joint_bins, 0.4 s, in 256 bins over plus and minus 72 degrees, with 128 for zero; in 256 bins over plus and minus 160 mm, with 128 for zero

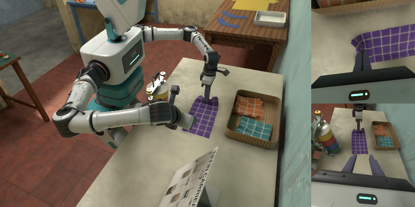R joints 112 65 -103 87 -43 74 -60, 506 -246 228, 14 69 -71, 98 -20 0, 49. L joints 86 28 -87 86 87 -88 56, 514 116 42, 1 -5 -100, -3 -100 5, 2. Torso joints 290. Base. Camera 661 -837 855, -33 67 -66, 92 39 -6

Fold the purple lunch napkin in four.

128 128 128 128 128 128 128 97 133 121 132 124 131 122 132 0 128 128 128 128
